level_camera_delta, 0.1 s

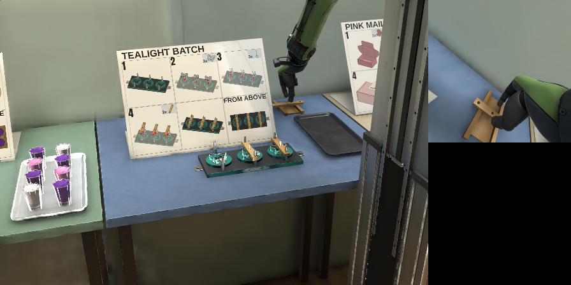R 226 603 1577, 11 99 3, -24 0 97, 14, tips 15 27 125, 15 67 125, 7 44 74, -10 40 66. Base. Camera 648, -1 44 90, 100 3 0

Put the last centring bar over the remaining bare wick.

R500503500500500500501t500500500i500500500m500500500r500500500 B500500500
